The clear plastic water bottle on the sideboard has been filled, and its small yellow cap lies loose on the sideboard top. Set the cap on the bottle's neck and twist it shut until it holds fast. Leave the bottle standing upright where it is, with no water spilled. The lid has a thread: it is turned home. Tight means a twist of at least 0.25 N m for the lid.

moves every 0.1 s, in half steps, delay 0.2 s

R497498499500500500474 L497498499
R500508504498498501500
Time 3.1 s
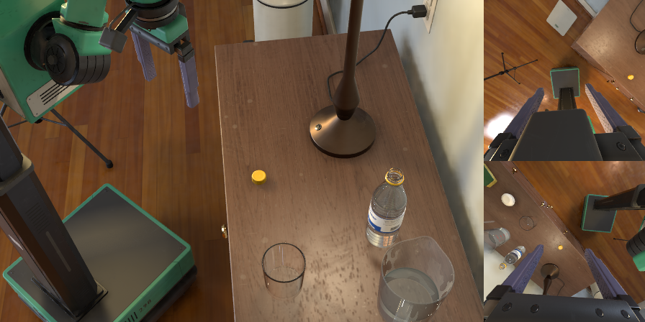C553 R465673414500600500424500565080e437636477 L435674543500600500576500435080e364637542

R508522514495494503500
R521540527492490502500
R532558537490488504500
R539570544489486505500
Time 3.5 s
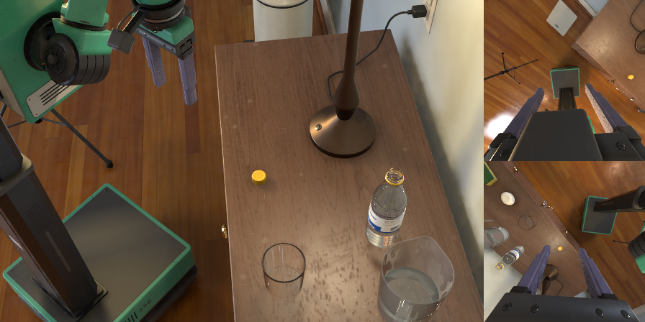C553 R468678416498600497421501562054e438639482 L435674543500600500576500435080e365637542

R541578548490486504500e501540551
R541584548490486504500e497540549
R542584545490486504500e501544547
R539586544490486504500e503546543
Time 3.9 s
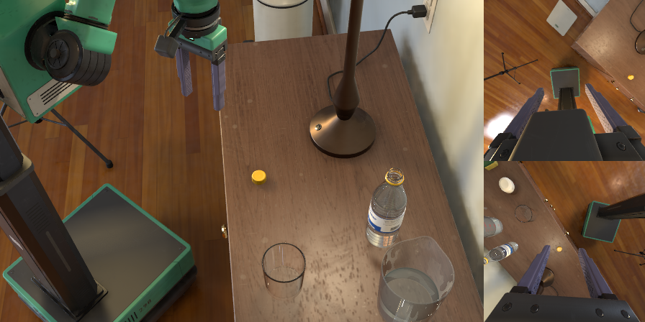C553 R477695426495599488415502553054e439648493 L435674543500600500576500435080e365637542

R538590542490488504500e501546539
R536592539489488502500
R535594537491486501500
R530596533492486502500
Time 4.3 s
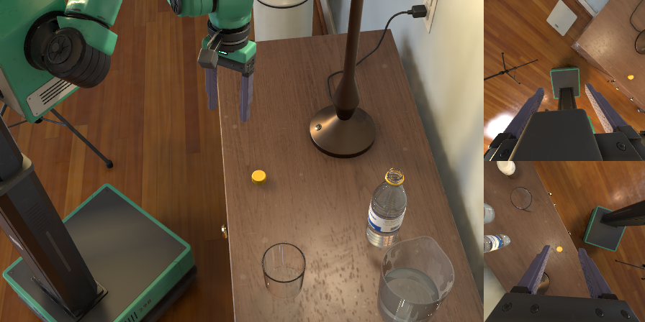C553 R485712434492598481411502546054e440655499 L435674543500600500576500435080e364637542

R528598530490486504500
R525600525490486504500e504544518
R520602521491486501500
R515600517491486501500
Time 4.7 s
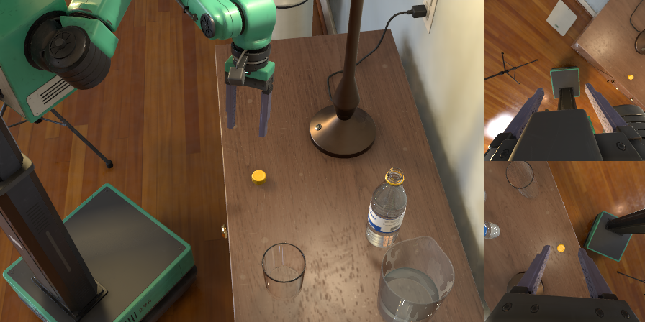C553 R492733441491596472407502537054e441666505 L435674543500600500576500435080e364637542

R509596511492486502500e512532504
R506580506492484502500e512510497
R504558502492484502500e510502496
R503536501492488502500e507496496
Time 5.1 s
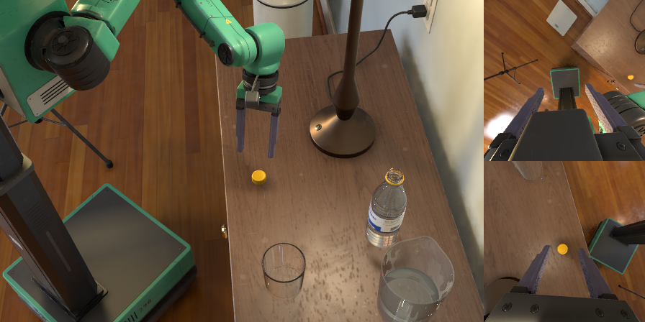C553 R495755444491593465404500527054e443675508 L435674543500600500576500435080e364637542

R500518500494492501500e503496498
R498506501496494500500e501492497
R498500501
hold
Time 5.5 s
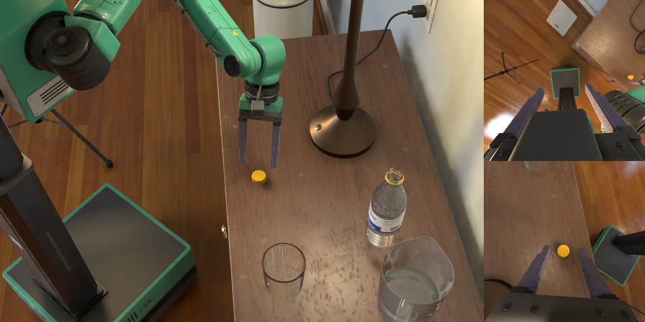C553 R495762444492591459402500519054e445675507 L435674543500600500576500435080e364637542

hold
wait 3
R494496499
hold
hold
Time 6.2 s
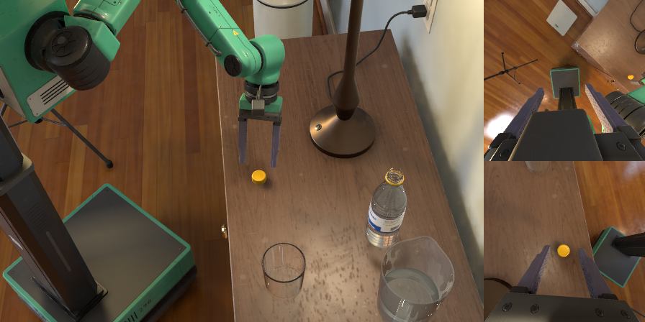C553 R495762444492591458402500519054e445674506 L435674543500600500576500435080e364637542

R498502501
R500520500e511502495
R499540498e521502489
R499550498e523510491
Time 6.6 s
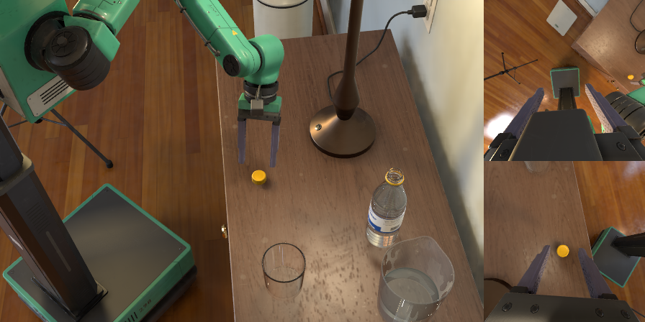C553 R495762444492591459402500519054e445674507 L435674543500600500576500435080e364637542

R498548501e519516493
R498534501e511516498
R497518499
hold
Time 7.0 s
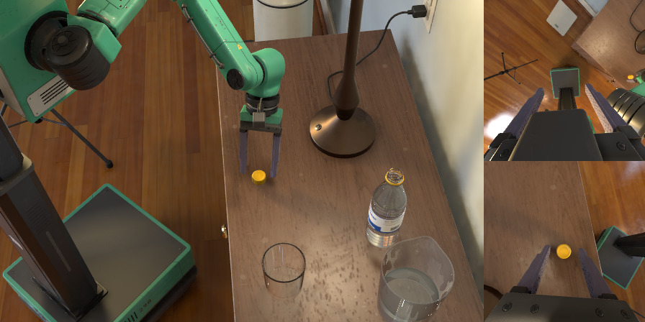C553 R495773444492591458402499519054e450677504 L435674543500600500576500435080e364637542

hold
hold
R498498501500500500460
R498498501500500500460
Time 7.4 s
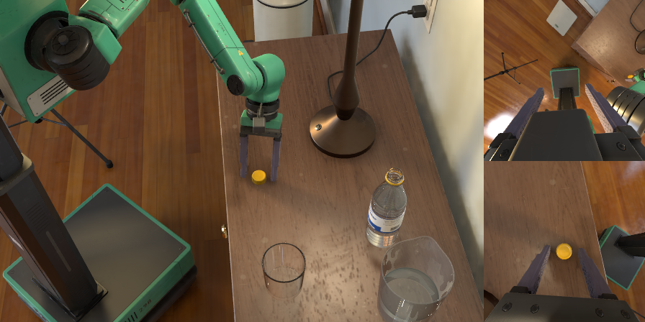C553 R495775443492591458402500519054e450678504 L435674543500600500576500435080e364637542

R497498499500500500460
R497498499500500500469
hold
hold
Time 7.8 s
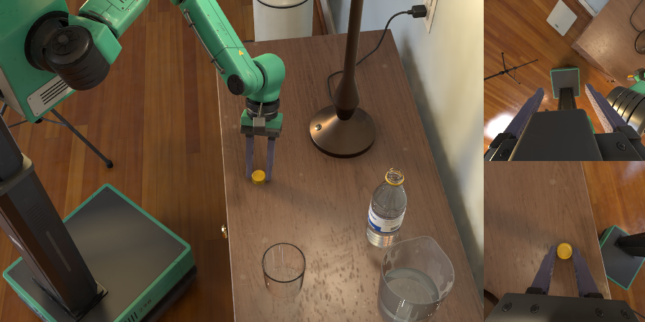C553 R495775444492591458402499519030e450678504 L435674543500600500576500435080e364637542

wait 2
R499488498501488497500
R501476497501476497500
R502462496500468500500
R506452494498464501500e485446488
R512446493500464500500e487436480
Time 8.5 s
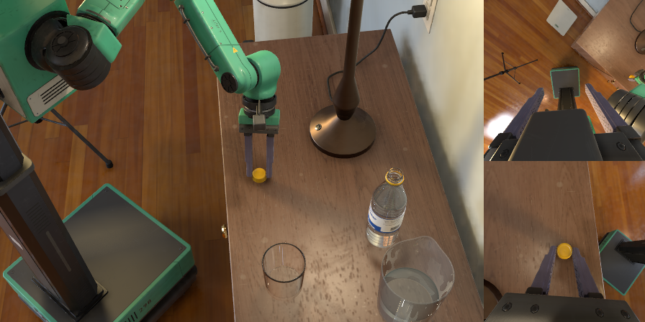C553 R496771443497591458400500507030e449675505 L435674543500600500576500435080e364637542

R514444489500464500500e487436475
R518442487500462500500e488434465
R519444486500462500500e489434460
R521446485500464500500e489444460
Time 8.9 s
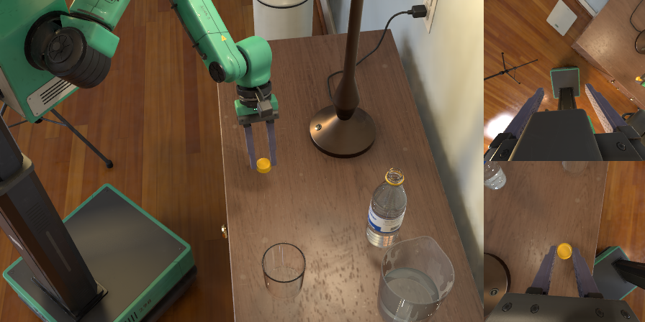C553 R499760442509591459402500479030e446662501 L435674543500600500576500435080e364637542

R522446482497464499500
R523448481499464498500
R526448482500464500500
R528450480500462500500
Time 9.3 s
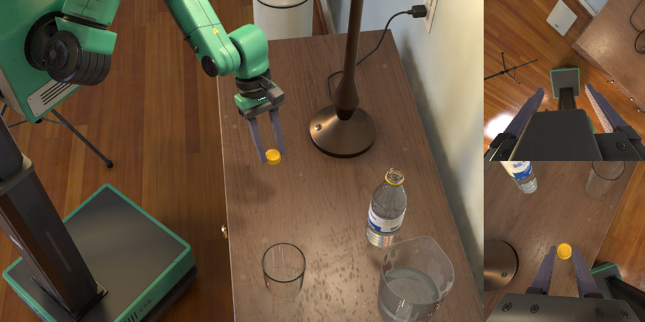C553 R504749438520591463412500453030e443649492 L435674543500600500576500435080e365637542

R530452479500462500500
R529452478500464500500
R530452477499464498500e494474452
R530454477499464498500
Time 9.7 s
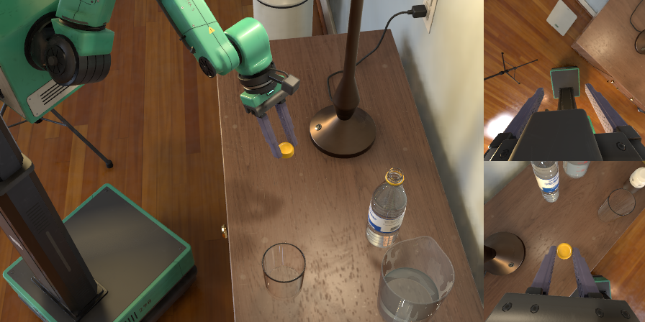C553 R511737433530591471430500428030e440638478 L435674543500600500576500435080e365637542

R532456476499462498500 L496500500
R534458475500462500500
R534460475500464500500e505492450
R535462474502464499500e511498465
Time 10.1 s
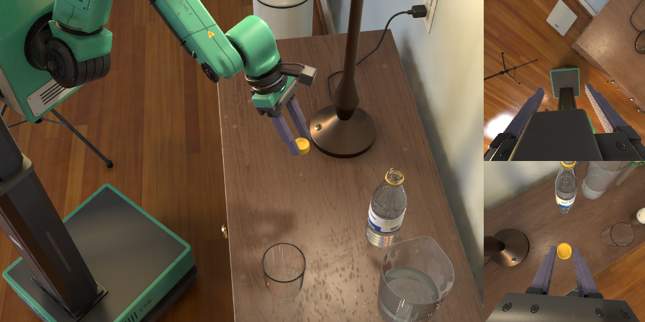C553 R518729429537591479450500413030e439634469 L435674543500600500576500435080e364637542

R535464474501464497500e518502472
R537466473499462498500e525506475
R537468473499462498500e531512474
R538470470500462500500e536518475
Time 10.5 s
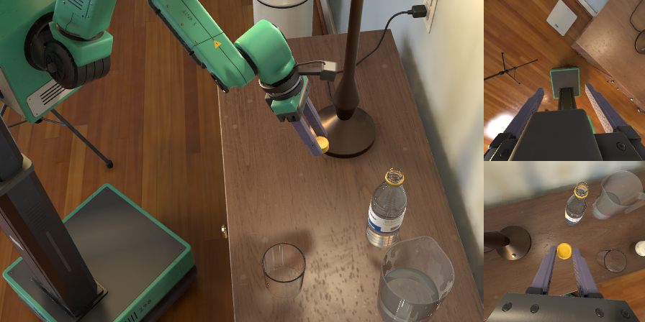C553 R526721423541591490475500403030e442633460 L435674543500600500576500435080e364637542

R539474469500464500500e544522476
R541480468499464498500e547528473
R541484468501464497500e549534470
R539490469501462497500e551538464
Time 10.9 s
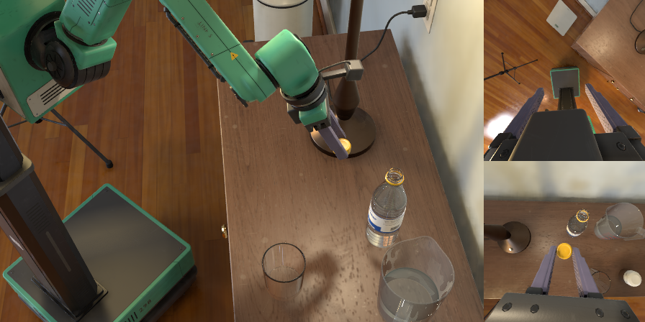C553 R535716416542591501503500400030e449637455 L435674543500600500576500435080e364637542

R534494472501462497500e547540457
R526498477499464498500
R517500485499466498500
R507500493499472498500
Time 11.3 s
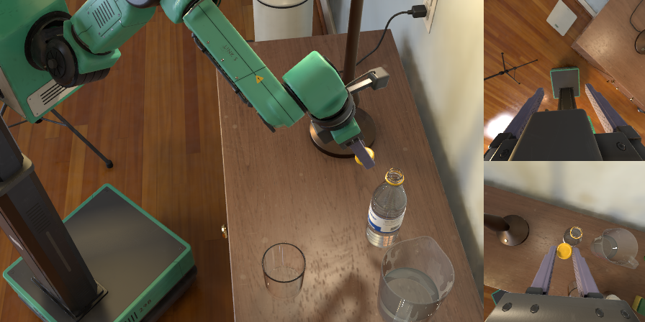C553 R543714410540591513531500405030e460645447 L435674543500600500576500435080e364637542

R501500497502478499500e514520480
R497498499502488499500
hold
hold
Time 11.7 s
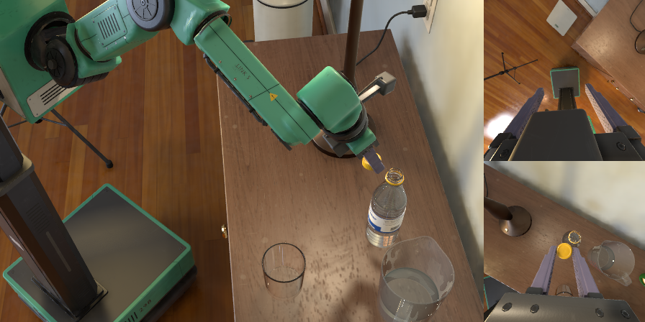C553 R545715408537591521549500413030e463650440 L435674543500600500576500435080e364637542

hold
R511498498499500498500
R524500497498500497500
R533504496499500494500
R537506496498500492500
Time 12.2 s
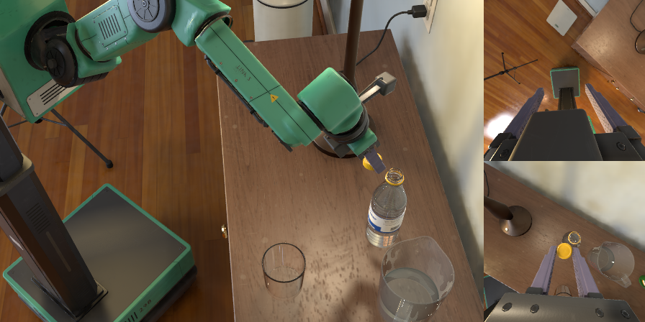C553 R547715408537590521549500413030e465652439 L435674543500600500576500435080e364637542

R530510496496500490500
R521512496496502490500
R509512499499502491500
R503514501498500492500
